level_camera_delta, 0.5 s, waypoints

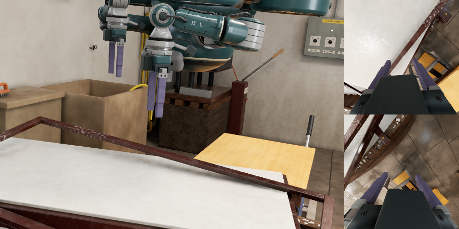R -174 168 1357, 0 100 0, -39 0 92, 80. L -27 214 1026, -1 100 1, -33 -1 95, 62. Camera 1349, 2 21 98, 100 -8 0

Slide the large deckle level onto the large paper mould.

R500500500 L532538488508550505488
